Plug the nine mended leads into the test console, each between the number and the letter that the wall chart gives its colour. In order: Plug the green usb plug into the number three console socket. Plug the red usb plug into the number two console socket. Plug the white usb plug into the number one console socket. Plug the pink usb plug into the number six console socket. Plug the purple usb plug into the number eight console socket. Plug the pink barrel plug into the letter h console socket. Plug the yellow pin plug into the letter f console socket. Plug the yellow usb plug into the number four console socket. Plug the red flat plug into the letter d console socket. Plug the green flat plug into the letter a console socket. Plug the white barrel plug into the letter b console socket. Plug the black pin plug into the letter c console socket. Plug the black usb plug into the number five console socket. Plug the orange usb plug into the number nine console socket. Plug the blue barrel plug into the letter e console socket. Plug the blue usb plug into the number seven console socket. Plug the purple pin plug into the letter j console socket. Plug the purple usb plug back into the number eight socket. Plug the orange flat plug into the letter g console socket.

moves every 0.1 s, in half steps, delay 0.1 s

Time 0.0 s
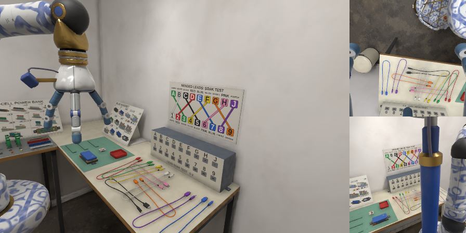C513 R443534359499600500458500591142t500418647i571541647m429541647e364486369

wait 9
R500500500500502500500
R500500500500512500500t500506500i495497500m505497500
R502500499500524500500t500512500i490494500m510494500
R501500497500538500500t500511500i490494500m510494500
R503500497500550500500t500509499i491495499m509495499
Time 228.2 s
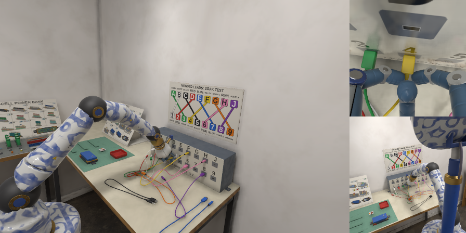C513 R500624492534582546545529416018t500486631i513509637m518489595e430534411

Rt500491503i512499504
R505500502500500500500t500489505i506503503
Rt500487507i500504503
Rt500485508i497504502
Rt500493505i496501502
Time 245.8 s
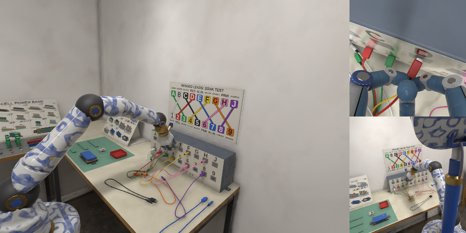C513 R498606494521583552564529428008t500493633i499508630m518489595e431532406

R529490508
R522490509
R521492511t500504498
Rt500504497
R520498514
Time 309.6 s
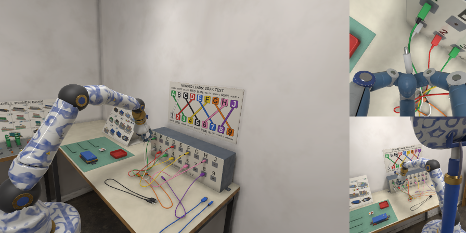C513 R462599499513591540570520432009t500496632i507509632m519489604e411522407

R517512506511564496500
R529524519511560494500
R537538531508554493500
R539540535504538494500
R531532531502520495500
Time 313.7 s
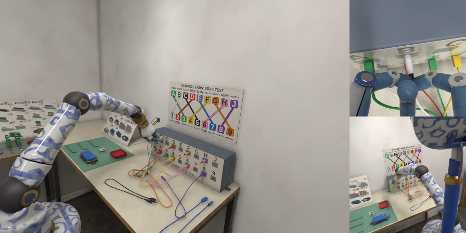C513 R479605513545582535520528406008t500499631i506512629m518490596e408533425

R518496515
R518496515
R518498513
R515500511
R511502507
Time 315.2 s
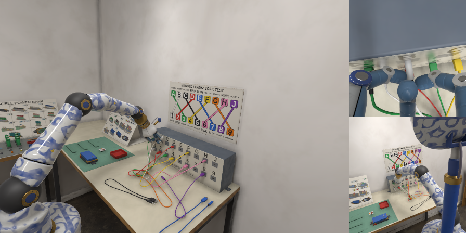C513 R480605514546582535520529406017t500489635i513514632m518490596e409533425

Rt500493500i501497502
Rt500493501i497495502
Rt500492501i497496501
Rt500493502i497496501
Ri497495501
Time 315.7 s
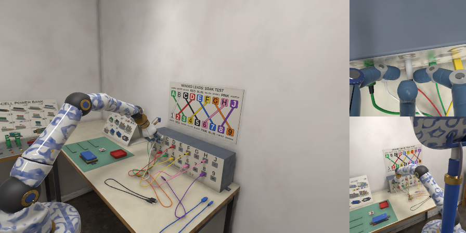C513 R480605513546582535520529406024t500477638i513509636m518490596e409533425

Ri497495501
Ri497494501
hold
Ri499495501
Ri501497502
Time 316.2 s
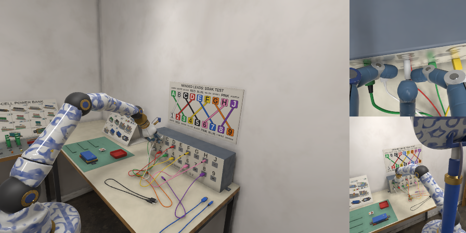C513 R480605513546582535520529406022t500475638i511507638m518490596e409533425

R496500501t500512495i500500494m491505519
R486494490t500509495i503501492m474515534
R476484475498502501500i502501491
R467476452497506503500t500501498i502501494m477514520
R465478436495514504500i501501499m487508509
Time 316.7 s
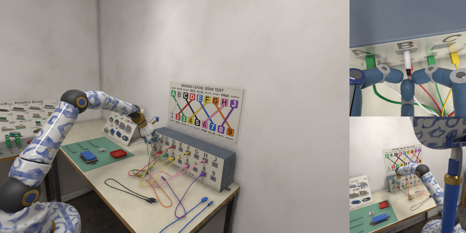C513 R475602508546582534518528406009t500484633i513508630m494503628e405528421

R470484419494522507500i500500502
R475492411493528509500
R484506406493532511500i499500502
R492518405492536512500
R500528404492538512500
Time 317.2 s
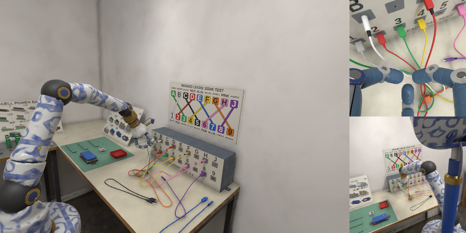C513 R470602484546587518492525403014t500485633i513508632m487507633e398520410

R506534406492538514500e491492488
R506538408493538515500e485498499
R506538408495536515500e481500507
R506538408494536513500e484502508
R506538408497538514500e490502508
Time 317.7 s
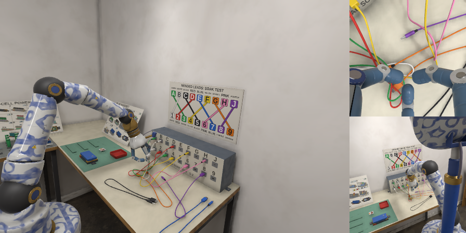C513 R471612459538593500458517411014t500484633i513508632m487508633e394519408

R509538409497538514500e498504507
R509536409499536513500e505504507
R508538407499536513500e505506513
R507536410500536513500e504510522
R507530427500530511500e505512524
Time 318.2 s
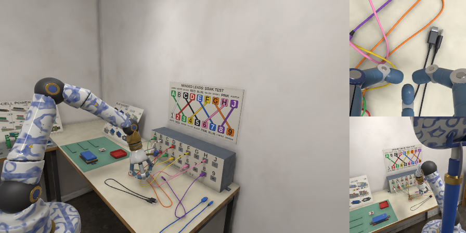C513 R472622434524597489429510431014t500484633i513508632m487508633e394520411

R505522445501524508500e505512519
R502516461500516506500e504510516
R501510474501510504500e504508511
R501504487
hold
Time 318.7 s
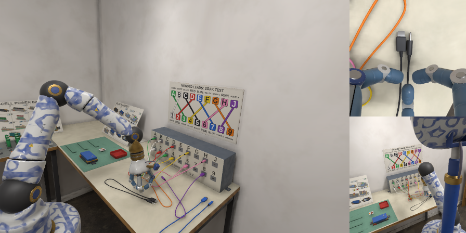C513 R473626424517598488419507441014t500484633i513508632m487508633e395522414

R500500500498500501500
hold
hold
Rm507496501
Rm510494496
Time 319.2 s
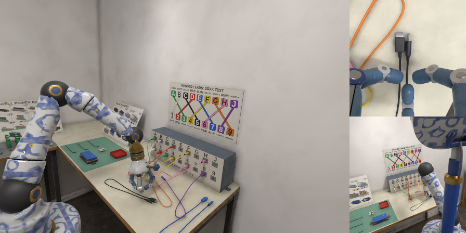C513 R473626424517598487419506441014t500484633i513508632m488507633e395522415

Rm512493490
Rm512493489
Rm511494488
Rm510494487
Rm509495487
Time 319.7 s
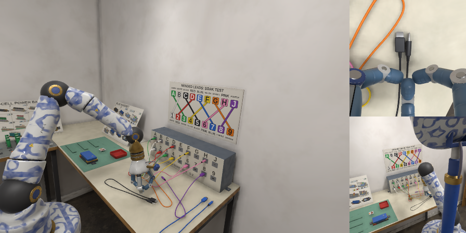C513 R473626424517598487419506441009t500485633i513508632m506497618e395522415

Rm508495486
Rm507496486
Rm506496486
Rm505497489
hold
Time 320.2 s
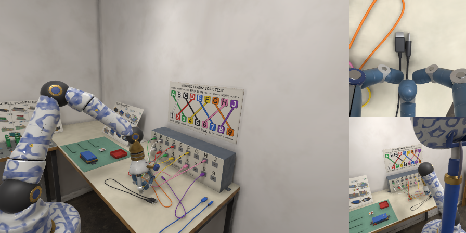C513 R473626424517598487419506441017t500485633i513508632m516491598e395522415

R499502498
R500522494500504500500e502510516
R498540490500506500500e504520533
R499540492500506500500e504522533
R500530496e503516525
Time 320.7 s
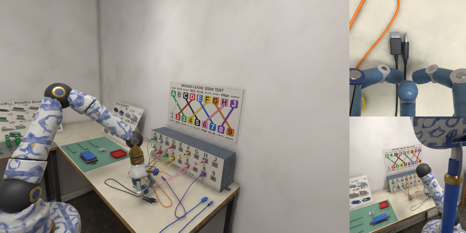C513 R473633423517598486417506444018t500485633i513508632m518490595e396526420

R499520498e502512516
R500514500e500510513
R506508500e504508511
R515504501
R519502499
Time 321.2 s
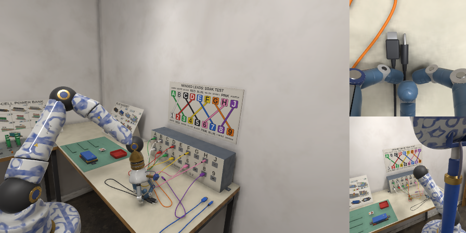C513 R474636423517598487417506444018t500485633i513508632m518490595e397529424

R518502497
R512504498
R504508499
R500506500
hold
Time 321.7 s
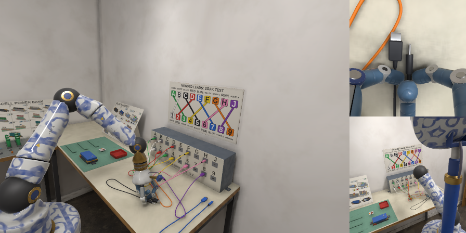C513 R477637423517598487417507444017t500486631i513508632m518490595e400530424

hold
R499502498
R499498498
hold
R500500500
hold
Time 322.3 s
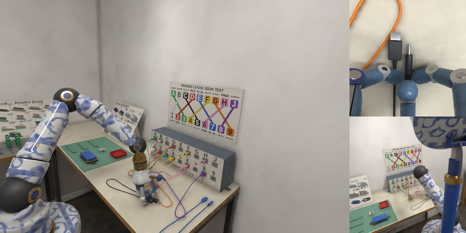C513 R477637422517598487417507444018t500485632i513508632m518490595e399529424

hold
Rt500503501i498498500m490506526
Rt500505501i496497500m482510537
Rm483510533
Rt500505500i496498500
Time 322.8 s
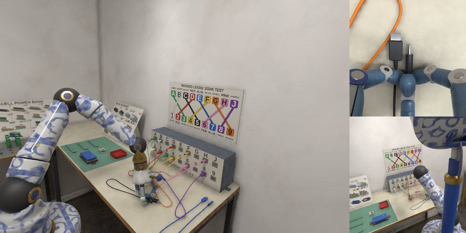C513 R477637422517598487417507444006t500489633i511507633m508496623e399530424

Rt500506499i495497499
Rt500507499i495496499
R501504497i494495498
Rt500507498i494494498
Rt500506498i493494498
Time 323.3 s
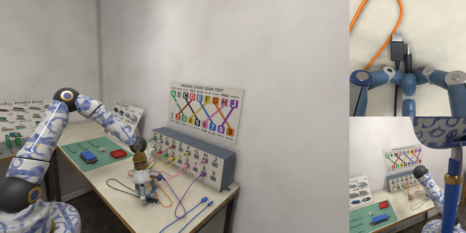C513 R477636422517598487417507444003t500491635i508508635m508497625e400529424

Rt500505496i495494495m494501506
Rt500507495i493493493m496500504
Ri493493493
hold
Rm505495493
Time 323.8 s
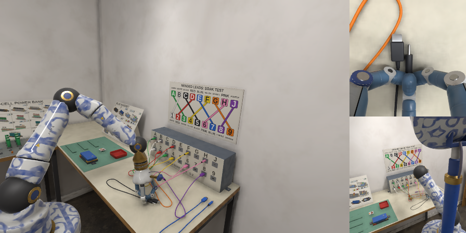C513 R477636422517598487417507444002t500492634i508507635m509497624e400529424

Rm505495492
Rm505495492
Rm505496491
Ri495493496m505497492
Rm505497491
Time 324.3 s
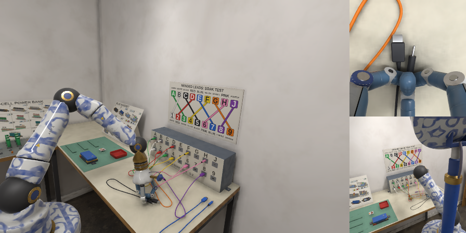C513 R477637422517598487417507444007t500493634i506507634m516491612e400530424

Rm503498493
Rm502499494
hold
hold
R499498498
R499494498
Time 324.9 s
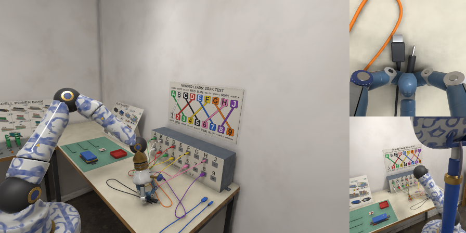C513 R477637422517598487417507444010t500493634i506507634m519489604e400529424

R498486494m500500497
R495482493
R496488495m499500497
R499494498m499500497
Rm499500497
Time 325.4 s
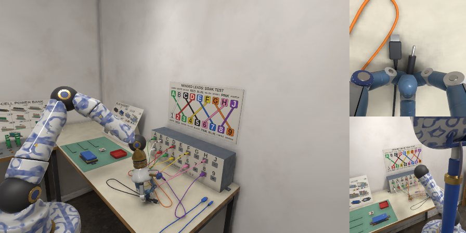C513 R476634421517598487417507444009t500493634i506507634m519489601e398528422

Rm500501496
R500498500500498500500m500501496
R500482500500488500500
R497464503499476498500
R492452520500462494500
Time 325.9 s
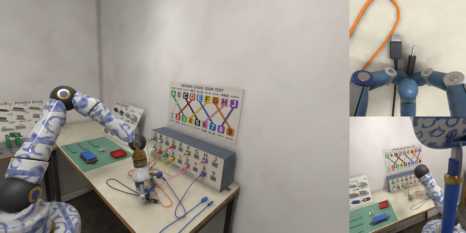C513 R477631421518598488421507439009t500493634i506507634m518490596e397525419

R489444538498450490500
R486440554499444485500
R484440566501442485500
R487446573503440484500
R491450578504442483500
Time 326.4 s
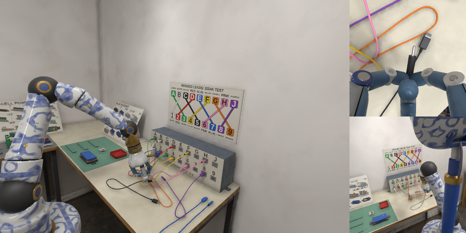C513 R473616435532595500459513410009t500493634i506507634m518490596e388517405

R495456585505446485500
R499460588507450489500
R504468590507454491500
R508474591508458493500
R511478592508462493500
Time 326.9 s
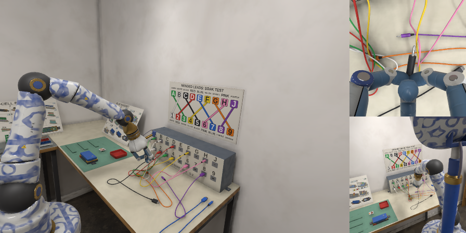C513 R473605459537590521507520402009t500493634i506507634m518490596e390516402

R515480592508462493500
R518488594509464495500
R522496592509466497500
R530514587507472497500
R536528578506478498500
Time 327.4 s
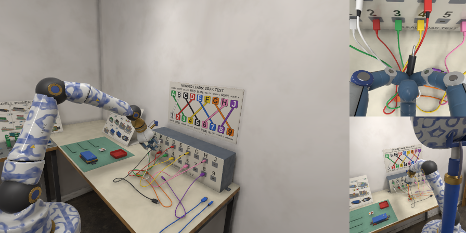C513 R478602484532587538539524411009t500493634i506507634m518490596e399522413

R533536560506486500500
R527532539
R519524523504498499500
R514516514502498499500
R508508510
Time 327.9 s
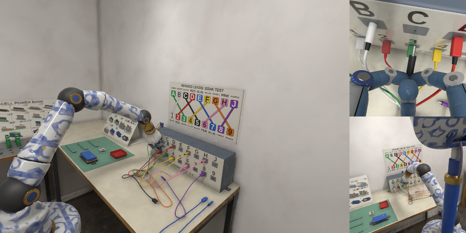C513 R485609497529586542548525416009t500493634i506507634m518490596e407529422

R504506505
hold
R502500499
hold
hold
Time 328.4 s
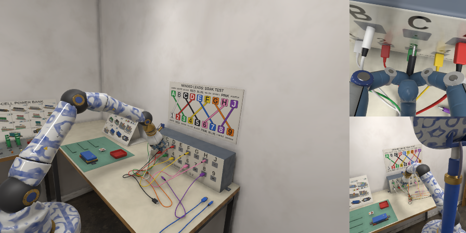C513 R485610498529585543548526416009t500493634i506507634m518490596e408530422

R502502506
R503502509
R505502509
R506500504
R506500504
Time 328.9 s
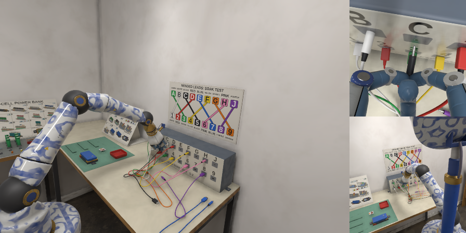C513 R486610499529586543548526416009t500493634i506507634m518490596e408532424

R505498507
R504496505
R503494503
R503492501
R503490501
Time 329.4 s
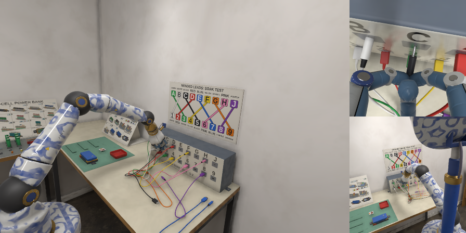C513 R487609501529585543548526416009t500493634i506507634m518490596e409532424

R503490501502500499500
R503488501505500496500
R503486503505500496500
R505484502505500496500
R506486504505500496500
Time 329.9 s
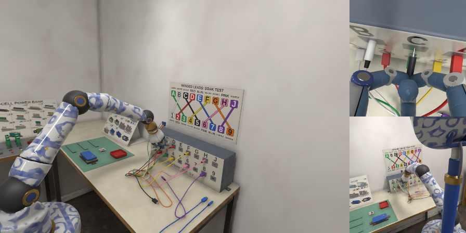C513 R487607501530584545549527417009t500493634i504508633m518490596e408531423

R508488504505500496500i498492497
R506492504
R505494502t500505496
R503498501502500499500
hold
